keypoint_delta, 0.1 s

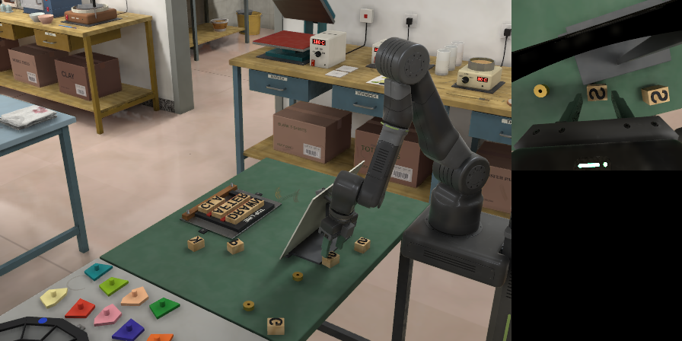R 200 970 1480, -14 98 15, 74 0 68, 54. Base. Camera 1024, -1 43 90, 100 2 0

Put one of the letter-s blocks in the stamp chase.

R502513501498498500499499499 B500500500
